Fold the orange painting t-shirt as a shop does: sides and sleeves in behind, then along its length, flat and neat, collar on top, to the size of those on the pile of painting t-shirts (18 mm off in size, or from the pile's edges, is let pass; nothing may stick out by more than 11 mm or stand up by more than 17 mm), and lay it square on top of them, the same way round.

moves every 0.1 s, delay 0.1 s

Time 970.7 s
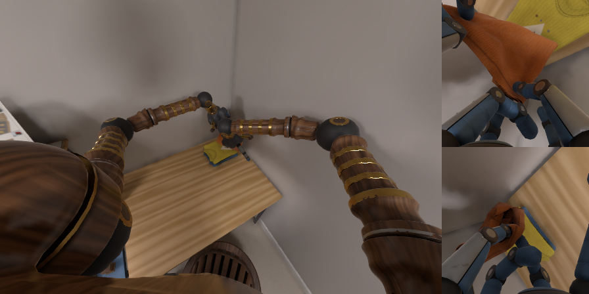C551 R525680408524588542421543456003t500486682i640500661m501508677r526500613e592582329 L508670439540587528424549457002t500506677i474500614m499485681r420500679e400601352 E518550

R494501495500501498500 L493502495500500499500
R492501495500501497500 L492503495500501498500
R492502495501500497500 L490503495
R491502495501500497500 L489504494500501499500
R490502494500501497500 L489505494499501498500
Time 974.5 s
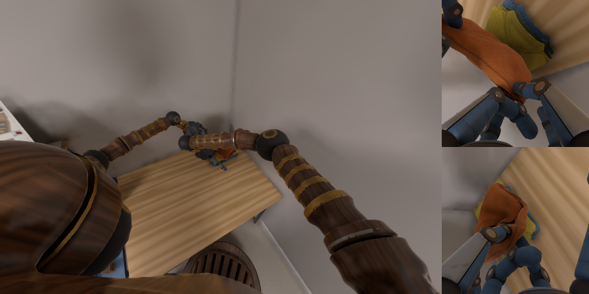C551 R490694398544580540429559460003t500486682i640500661m501508677r526500613e545595328 L472691429554581524430559460002t500506677i474500614m499485681r420500679e378620325 E518550

R490508497501500499500 L490512496
R491509497 L490512497501500499500
R491511497500500499500 L491512497e501506497
R492511497 L493513497
R493511497 L493513498500500500500
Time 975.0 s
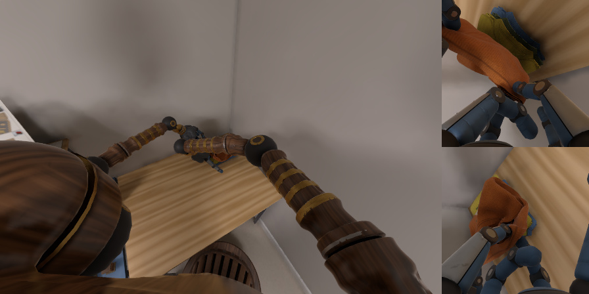C551 R485700397546579540431560461003t500486682i640500661m501508677r526500613e536598325 L466699428556579524431561461002t500506677i474500614m499485681r420500679e377624321 E518550

R493511498500500500500 L493513499
R494511498 L494512499500501499500
R495511498501500499500 L495511498
R497510498 L496511498
R497509498500500500500 L496510499
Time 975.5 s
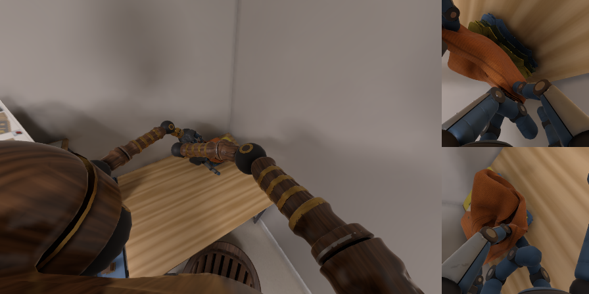C551 R481707397547579540431561461003t500486682i640500661m501508677r526500613e528604320 L463706428557579523431562461002t500506677i474500614m499485681r420500679e379627319 E518550

R498508499 L498508499
R499507498500500500500 L498507499
R500505498 L499506498500500500500
R499502498 L500503498
hold
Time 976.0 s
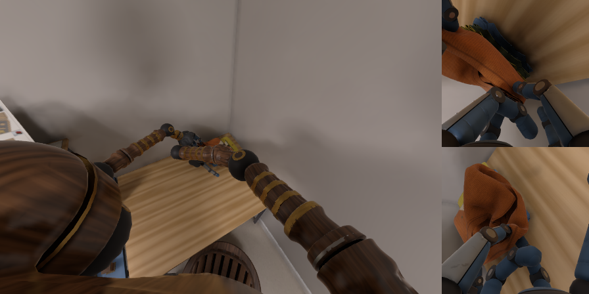C551 R479712397548579539431561461003t500486682i640500661m501508677r526500613e523607317 L461711428558579523431562461002t500506677i474500614m499485681r420500679e381630318 E518550

hold
hold
hold
R501501498
R500503498
R499504497
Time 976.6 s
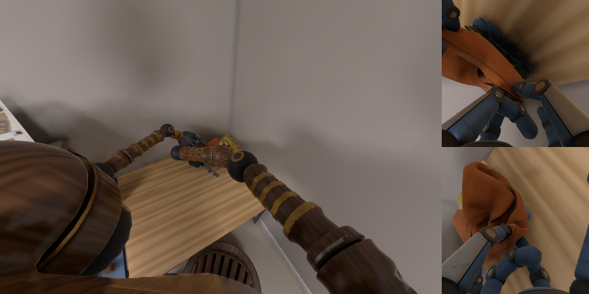C551 R479713397548579539431561461003t500486682i640500661m501508677r526500613e522608316 L461712428557579523431561461002t500506677i474500614m499485681r420500679e381630318 E518550

R499505496
R499506496
R498506497
R499505497
R500503497
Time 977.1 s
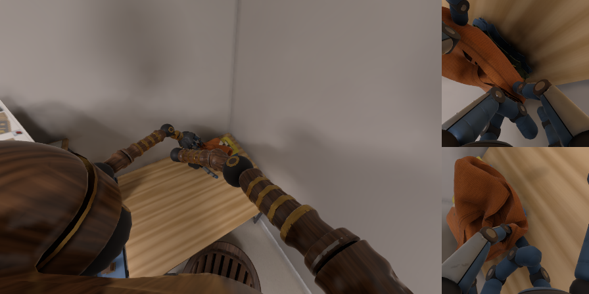C551 R478716396548579539431561461003t500486682i640500661m501508677r526500613e518611313 L461712428557579523431561461002t500506677i474500614m499485681r420500679e381630318 E518550

R500501497
hold
hold
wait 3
R502498498
hold
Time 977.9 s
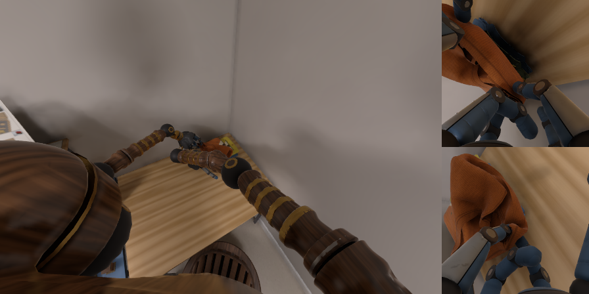C551 R477717396548579539431561461003t500486682i640500661m501508677r526500613e517612312 L461712428557579523431561461002t500506677i474500614m499485681r420500679e381630318 E518550

hold
hold
Rt500499499m499507502
Rt500490502
hold
Rt500490502
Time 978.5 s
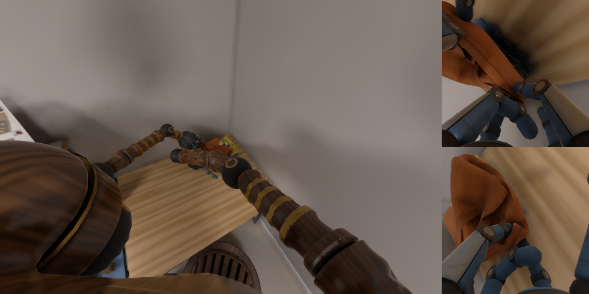C551 R477717396548579539431561461013t500481683i640500661m500513678r526500613e517612312 L461712428557579523431561461002t500506677i474500614m499485681r420500679e381630318 E518550

Rt500490501
Rt500490501
Rt500490501
Rt500490500
Rt500490500
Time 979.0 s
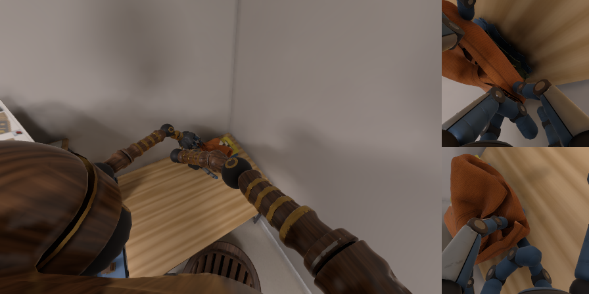C551 R477717396548579539431561461030t500465685i640500661m500515679r526500613e517612312 L461712428557579523431561461002t500506677i474500614m499485681r420500679e381630318 E518550

Rt500490500
Rt500490499
Rt500490499
Rt500495498
Rt500501497
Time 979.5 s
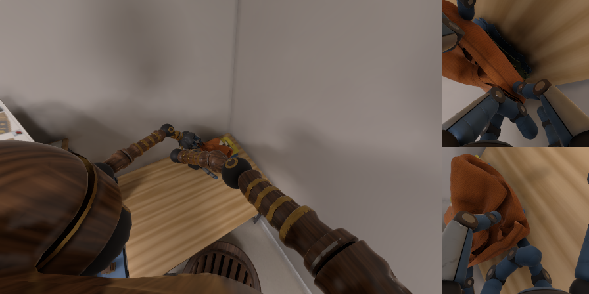C551 R477717396548579539431561461046t500449684i640500661m500515679r526500613e517612312 L461712428557579523431561461002t500506677i474500614m499485681r420500679e381630318 E518550

Rt500505496
R500498497t500506496
R498498496
R495499494
R494499493
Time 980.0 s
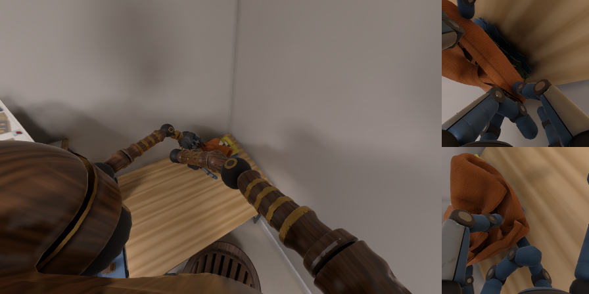C551 R476717395548579539431561461040t500455679i640500661m500515679r526500613e517612312 L461712428557579523431561461002t500506677i474500614m499485681r420500679e381630318 E518550

R493499492
R492499492
R491498491
R491496490
R491494490
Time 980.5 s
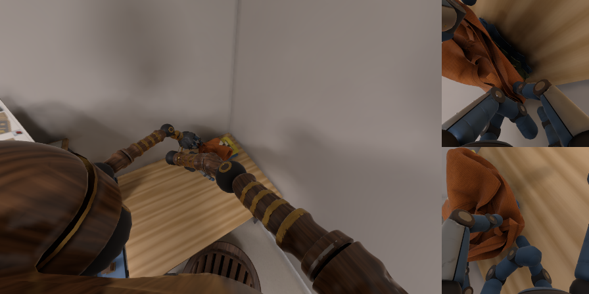C551 R471717392548578539431561461040t500456679i640500661m500515679r526500613e512612309 L461712428557579523431561461002t500506677i474500614m499485681r420500679e381630318 E518550

R493491491
R495488492
R498488494e496492503
R501489496
R504488498
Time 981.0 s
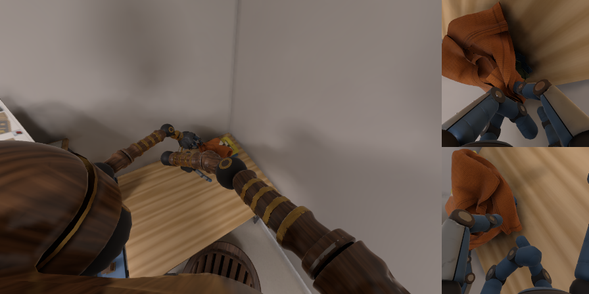C551 R468713389548578540432562461040t500456679i640500661m500515679r526500613e512609311 L461712428557579523431562461002t500506677i474500614m499485681r420500679e381630318 E518550

R505489499
R505491499
R504493498
hold
hold
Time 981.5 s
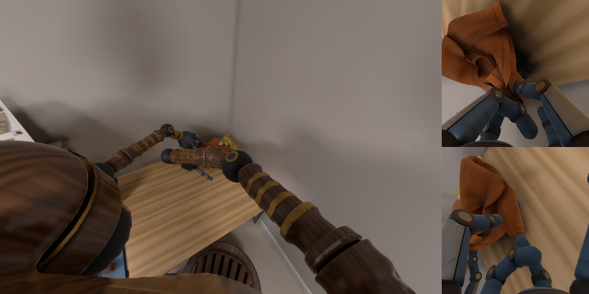C551 R469709389548579540431561461040t500456679i640500661m500515679r526500613e517606315 L461712428557579523431561461002t500506677i474500614m499485681r420500679e381630318 E518550

hold
hold
hold
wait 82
Rt500487500m500502500
hold
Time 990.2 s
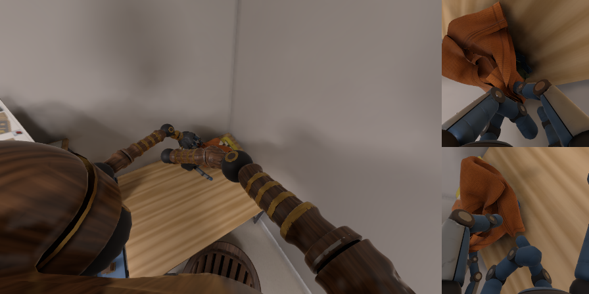C551 R469709389548579539431561461040t500455679i640500661m500515679r526500613e517605315 L461712428557579523431561461002t500506677i474500614m499485681r420500679e381630318 E518550

Rt500488500m500502500
hold
hold
Rt500499500
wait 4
R500501498
R498503497
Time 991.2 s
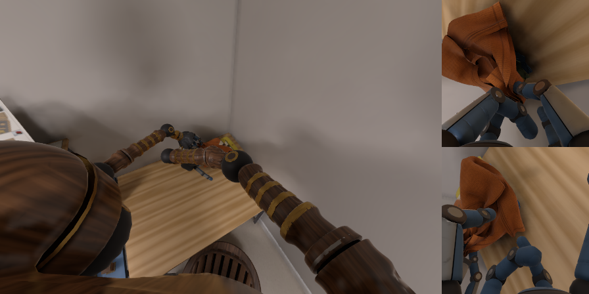C551 R469709389548579539431561461057t500440679i640500661m500517679r526500613e517605315 L461712428557579523431561461002t500506677i474500614m499485681r420500679e381630318 E518550

R496505497
R496506497
R497508497
R497508497
R498509498
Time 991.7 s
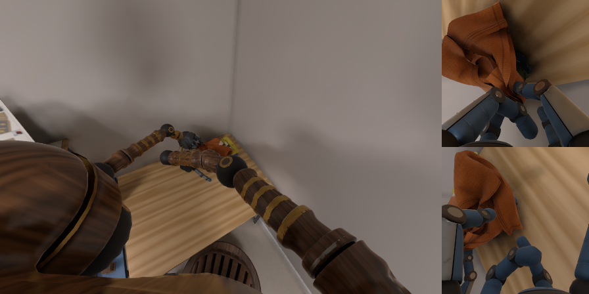C551 R467712388548579539431561461057t500440679i640500661m500517679r526500613e512609311 L461712428557579523431561461002t500506677i474500614m499485681r420500679e381630318 E518550

R500510498
R501512498
R501512499
R502509498
R503503497501500500500e476510473
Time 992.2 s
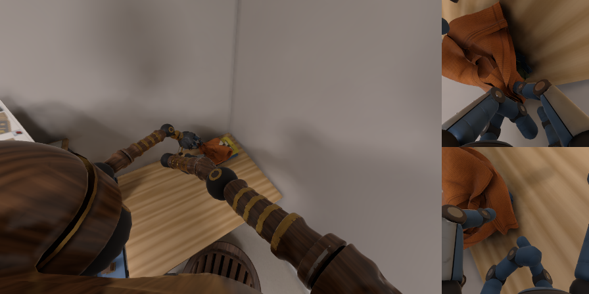C551 R466719389548579539431561461057t500440679i640500661m500517679r526500613e503614301 L461712428557579523431561461002t500506677i474500614m499485681r420500679e381630318 E518550

hold
hold
R503497497
hold
hold
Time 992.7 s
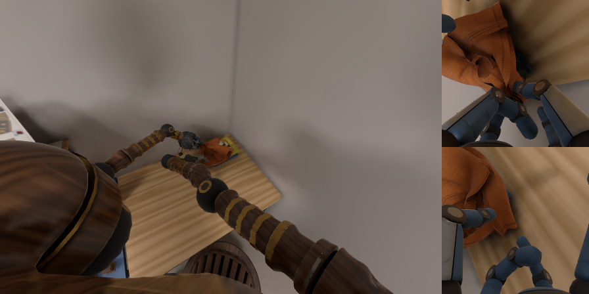C551 R466721389548578539431562461057t500440679i640500661m500517679r526500613e497617295 L461712428557579523431562461002t500506677i474500614m499485681r420500679e381630318 E518550

hold
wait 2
R505497497e505499505 L502498499
R507497497e510498513 L505498500 B500500502
R509497497500501500500e513497514 L508499500500501500500 B500500505
R511497497500502500500e513498512 L510499500500502500500e506498510 B500500507
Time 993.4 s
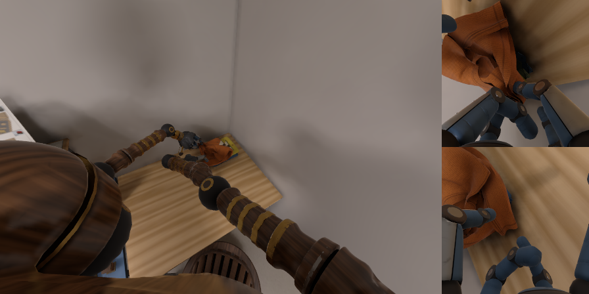C551 R467721390548578539432562461057t500440679i640500661m500517679r526500613e500616298 L462712428557579523431562461002t500506677i474500614m499485681r420500679e382630319 E518550

R513497498500502500500e513499510 L513498501500502500500e508497511 B500500508
R515497499500502500500 L516498501500502500500e511499511 B500500510
R517498500500502500500 L519499501500502500500e513501512 B500500513
R519498500500503500500 L522499502500503500500e514501513 B500500514
R521497500500504500500 L524498502501503500500e515500515 B500500515
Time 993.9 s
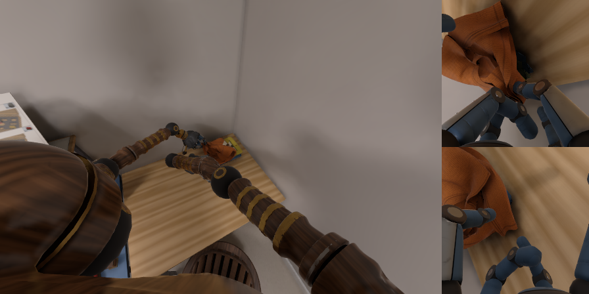C551 R473721390550578538430562464057t500440679i640500661m500517679r526500613e509615306 L469712429558579520430561464002t500506677i474500614m499485681r420500679e385629323 E518550

R522498501500504501500 L526498502501503500500 B500500517
R524498501500504501500 L528498502500504500500 B500500519
R526498500500504500500 L530499501500504500500 B500500520
R526498500499504500500 L531499501500504500500 B500500521
R527499500499505500500 L533499500500504500500e522498518 B500500522
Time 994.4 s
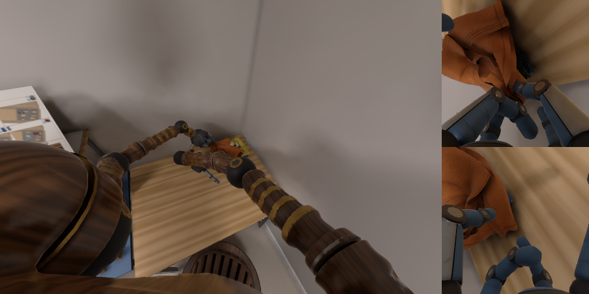C551 R485721392552578534427562469057t500440679i640500661m500517679r526500613e522613314 L484712431560579516427561469002t500506677i474500614m499485681r420500679e393629331 E518550

R528499500500505500500 L534498500501504500500e523497518 B500500522
R528499499500505500500 L534498500501505500500e525498517 B500500523
R529498499500505500500 L536498499500505500500e527499516 B500500523
R530498498500505499500e518498507 L536499498500504500500e527499516 B500500523
R530498498500505499500e517498506 L535499497501504500500e527499514 B500500524
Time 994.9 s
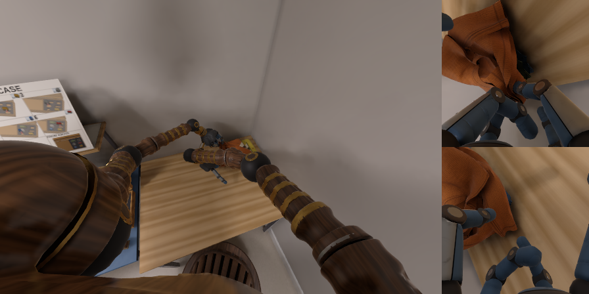C551 R500721392554579529425561476057t500440679i640500661m500517679r526500613e536612319 L502712432561579511425561475002t500506677i474500614m499485681r420500679e404628339 E518550

R528499498500505500500e518500504 L534498497501505500500e528499513 B500500524
R528499497500505500500e518501503 L534498496500505499500e529498513 B500500523
R528499497500505500500e518501503 L534498496500504500500 B500500522
R527499497499504500500e517500503 L533498496501504500500 B500500522
R525499496499504500500 L531498495501504500500 B500500521
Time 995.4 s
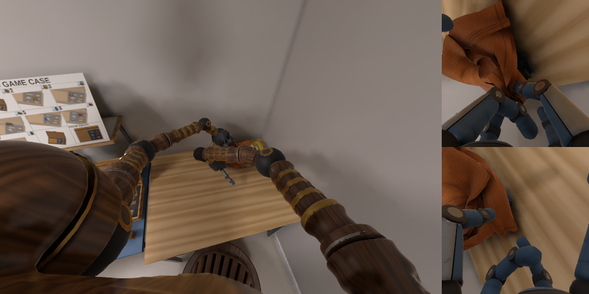C551 R516721391557578525423562483057t500440679i640500661m500517679r526500613e549611323 L521712431562579505423562482002t500506677i474500614m499485681r420500679e417626346 E518550

R524498496500504500500 L529499495500504500500 B500500520
R523499495500504500500 L527498495500504500500 B500500518
R521499495500504500500 L526499494500503500500 B500500517
R519499496500504500500 L524499494501503500500 B500500516
R517499496500503500500 L520498495501503500500 B500500514
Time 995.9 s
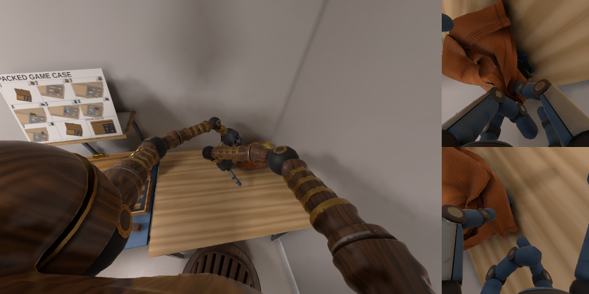C551 R528721390559578520422561488057t500440679i640500661m500517679r526500613e560611324 L537712428562578500422562488002t500506677i474500614m499485681r420500679e429626350 E518550

R515499496500502500500 L517498495500502500500e520496506 B500500512
R513499496500502500500 L515499495500502500500 B500500510
R510499497500502500500 L513499496 B500500509
R508499497 L510499496500501500500 B500500507
R506499497500501500500 L506498497 B500500505
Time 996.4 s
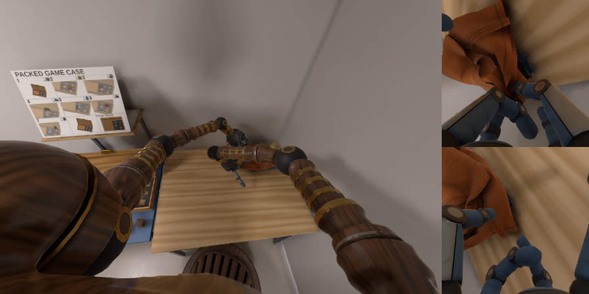C551 R535721388559579517421561492057t500440679i640500661m500517679r526500613e566611324 L546712427562578498422562492002t500506677i474500614m499485681r420500679e437625352 E518550

R504499498 L504498497
L502499498
hold
hold
hold
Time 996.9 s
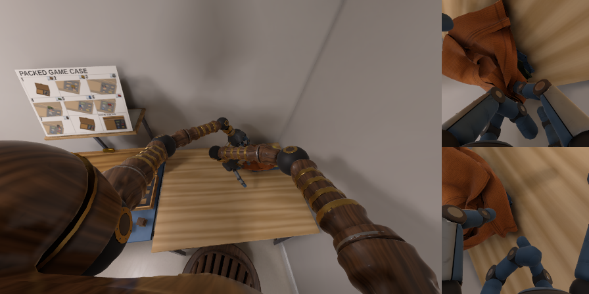C551 R537721388560579517421561492057t500440679i640500661m500517679r526500613e567611324 L548712426562578497422562492002t500506677i474500614m499485681r420500679e438625352 E518550

L500498498
L499496498
L498494498
L497492498
L496491498
L495490498
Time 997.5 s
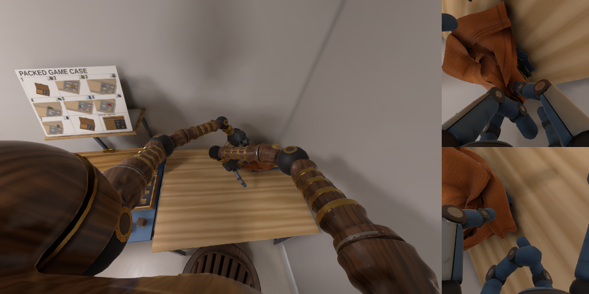C551 R537721388560579517421561492057t500440679i640500661m500517679r526500613e567611324 L546709426562578498422562492002t500506677i474500614m499485681r420500679e436625352 E518550

L494489499
L495489498
L495489498
L495490498
L495490499
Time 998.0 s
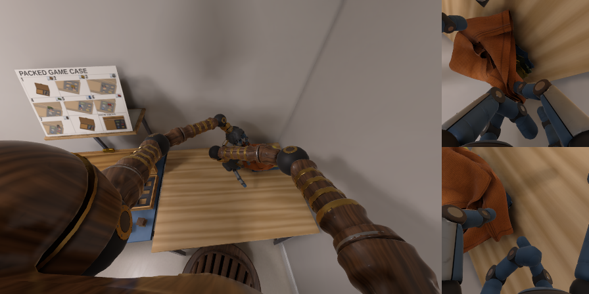C551 R537721388560579517421561492057t500440679i640500661m500517679r526500613e567611324 L543704426562579498422562492002t500506677i474500614m499485681r420500679e431623352 E518550

L497491499
L498493499
L499496498
hold
hold
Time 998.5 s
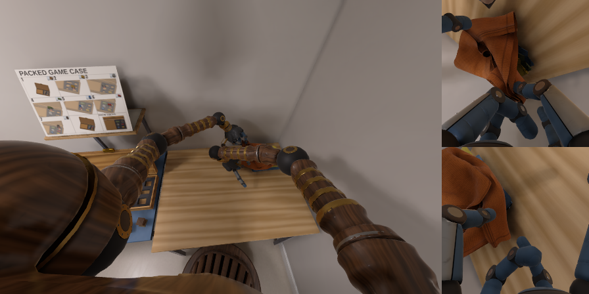C551 R537721388560579517421561492057t500440679i640500661m500517679r526500613e567611324 L542702426562578497422562492002t500506677i474500614m499485681r420500679e429622352 E518550

hold
hold
hold
hold
hold
hold
hold
hold
hold
hold
hold
L500498499
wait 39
R500500500
R498502502
R496504503501499500500
R496504504
R496504505
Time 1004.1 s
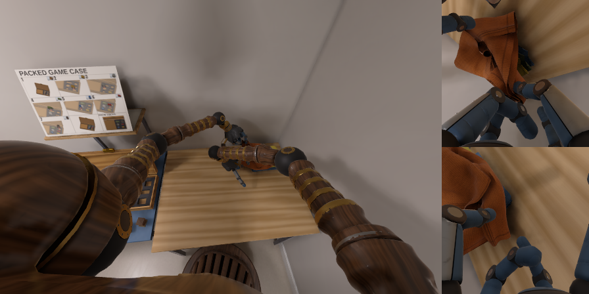C551 R536722389560578517421561492057t500440679i640500661m500517679r526500613e565612324 L542701426562578497422562492002t500506677i474500614m499485681r420500679e429622352 E518550

R495505505501499500500
R495505505
R495505505
R495505505501499501500
R496504504
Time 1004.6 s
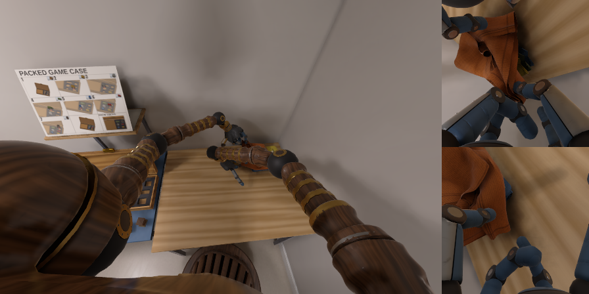C551 R533725393560578518422562492057t500440679i640500661m500517679r526500613e558614322 L542701426562578498422562492002t500506677i474500614m499485681r420500679e429622352 E518550

R497503503501499500500
R497502502
R499501501
R500499499501500500500
hold
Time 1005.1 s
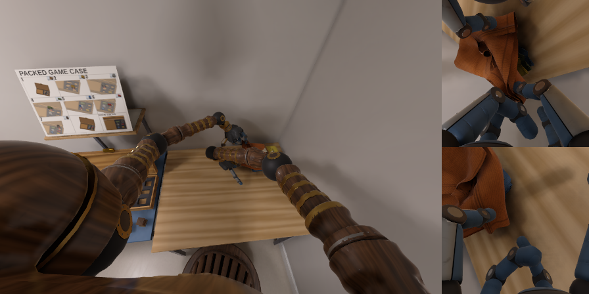C551 R531728395559578520422562491057t500440679i640500661m500517679r526500613e554616321 L542701426562578497422562492002t500506677i474500614m499485681r420500679e429622352 E518550

hold
hold
hold
R500499499
R499500499
hold
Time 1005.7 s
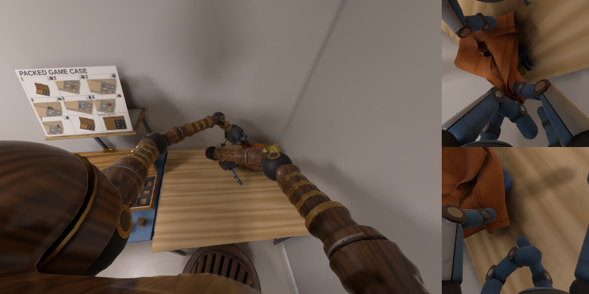C551 R531727395559578520422562492057t500440679i640500661m500517679r526500613e554616321 L542701426562578497422562492002t500506677i474500614m499485681r420500679e429622352 E518550

hold
hold
hold
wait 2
Rt500482500
hold
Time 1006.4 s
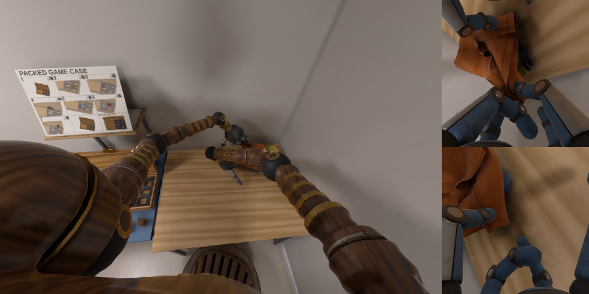C551 R531728395559578520422562492058t500440679i640500661m500517679r526500613e553616321 L542701426562578497422562492002t500506677i474500614m499485681r420500679e429622352 E518550

hold
hold
hold
hold
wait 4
R501499499500497498500
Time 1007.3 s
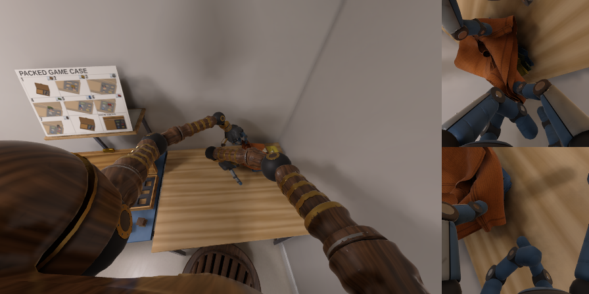C551 R531728395559578520422562492075t500423679i640500661m500517679r526500613e553616321 L542701426562578497422562492002t500506677i474500614m499485681r420500679e429622352 E518550

R500499499500494496500
R500500499501492494500
R501500500501491492500
R501501499501490491500
R500501499501489492500
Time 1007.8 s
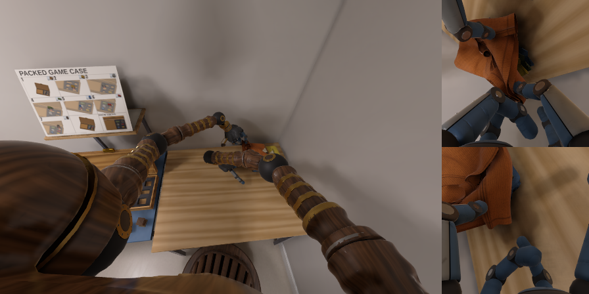C551 R531728396564571529431570482075t500423679i640500661m500517679r526500613e551617320 L542701426562578497422562492002t500506677i474500614m499485681r420500679e429622352 E518550

R500501499501489492500
R501501500501490492500
R500501499501492493500e488503496
R500500499501493495500
R502500502500496497500
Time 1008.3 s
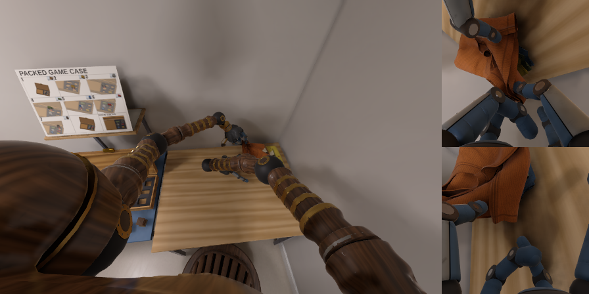C551 R531729397567561542445579472075t500423679i640500661m500517679r526500613e547618319 L542701426562578497422562492002t500506677i474500614m499485681r420500679e429622352 E518550

R505501505
R506501506
R507501506
R508501506
R508500506
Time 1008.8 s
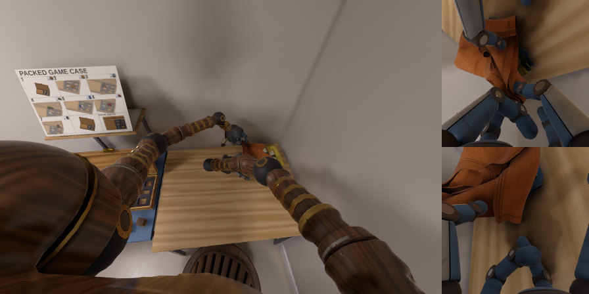C551 R533730401567560543448580471075t500423679i640500661m500517679r526500613e546620318 L542701426562578497422562492002t500506677i474500614m499485681r420500679e429622352 E518550

R509499506
R509499506
R510499506
R512499505
R513499505m500502501
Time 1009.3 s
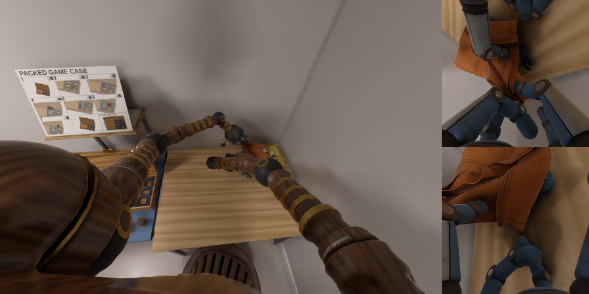C551 R538730405567560543447580471074t500423679i640500661m500517679r526500613e547620318 L542701426562578498422562492002t500506677i474500614m499485681r420500679e429622352 E518550

R513499504
R514498503
R514498503m500503501
R515497502
R515496501
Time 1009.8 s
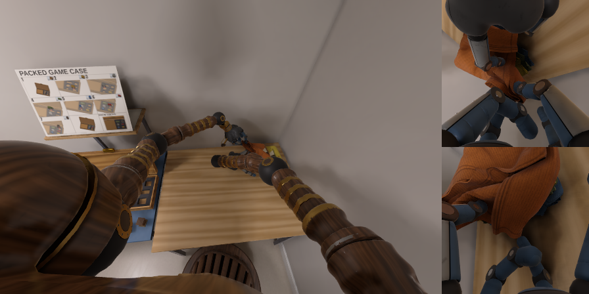C551 R545730408567560543447580471076t500423679i640500661m500518679r526500613e552620319 L542701426562578497422562492002t500507677i474500614m499485681r420500679e429622352 E518550

R510497500
R504498499m500499500
hold
Rm500498499
hold
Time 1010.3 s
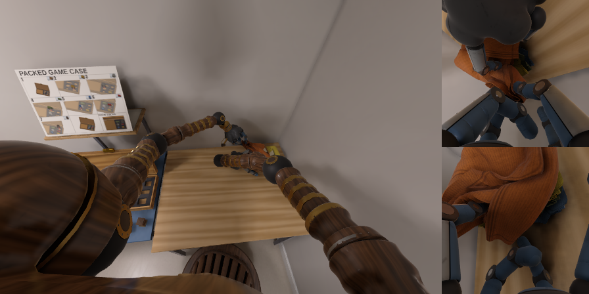C551 R548729408567560543448580471076t500423679i640500661m500518680r526500613e555619320 L542701426562578498422562492002t500507677i474500614m499485681r420500679e429622352 E518550

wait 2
R498499498
R496499497
R495499496 L500499498
R494498496e490500499
R494498496
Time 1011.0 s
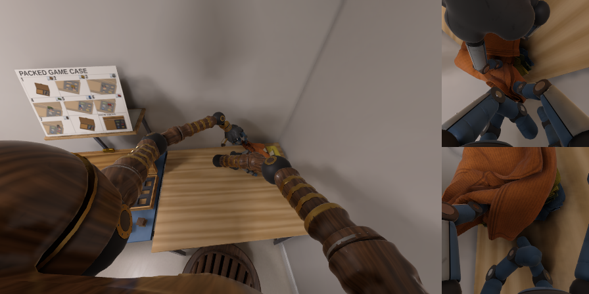C551 R546730408567560543448580471075t500423679i640500661m500517679r526500613e554619319 L542701426562578498422562492002t500507677i474500614m499485681r420500679e429622352 E518550

R493498496
R493500495
R492499495
R492499494
R492499494
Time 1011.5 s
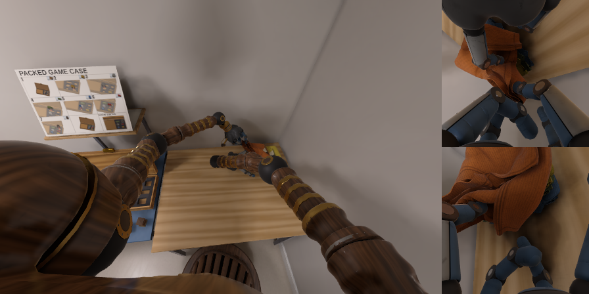C551 R542729406567560543448580471075t500423679i640500661m500517679r526500613e551619319 L542701426562578497422562492002t500507677i474500614m499485681r420500679e429622352 E518550

R493499494
R493498493
R492498493
R492498493500500501500
R492498493498502505500
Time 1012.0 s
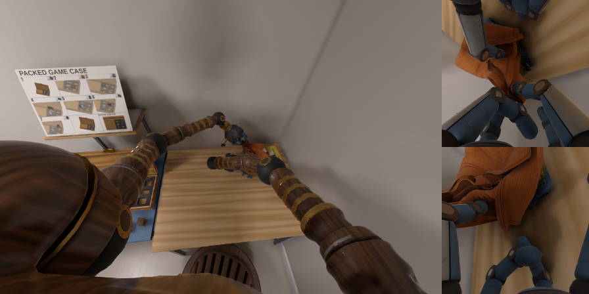C551 R538729403567560543447580471075t500423679i640500661m500517679r526500613e549619319 L542701426562578497422562492002t500507677i474500614m499485681r420500679e429622352 E518550

R493496493497503509500
R493494492497503510500 L500500499
R494492491496503510500 L500502499
R495491492496503510500 L500504498e506499502
R496491492496504510500 L500505498
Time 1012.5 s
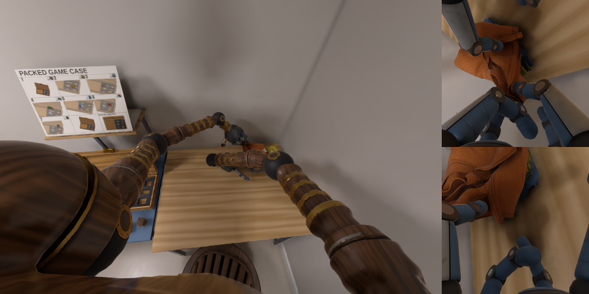C551 R533728399560571537435570469075t500423679i640500661m500517679r526500613e557615322 L542702426562578497422562492002t500507677i474500614m499485681r420500679e429623352 E518550

R497491493496504510500e518490504 L500505499
R499490494496503510500 L500506498
R502491494496503510500 L500506498
R503492494497504511500 L500507498
R504491495497504512500 L499507499
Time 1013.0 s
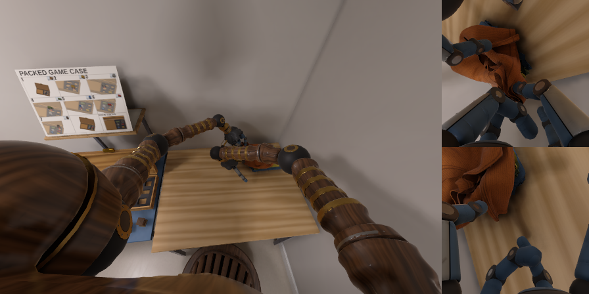C551 R531724396547584528422554469075t500423679i640500661m500517679r526500613e570609324 L541706426562578497422562492002t500507677i474500614m499485681r420500679e430624352 E518550

R504491496497503511500 L499507499
R504491497497503510500 L500506498
R504492496497503509500 L500506497
R505492496497503509500 L500506498
R505493497498503508500 L500505498
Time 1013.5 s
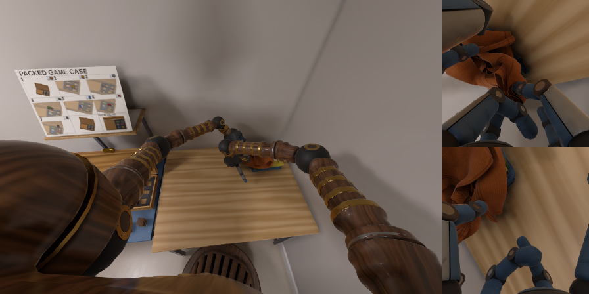C551 R532720394531593521411536472075t500423679i640500661m500517679r526500613e585607323 L541710426562578497422562492002t500507677i474500614m499485681r420500679e431626351 E518550

R505494498498502507500 L500504498
R504494497498502506500e511498498 L500503499
R503496498499501504500
R502498499
hold
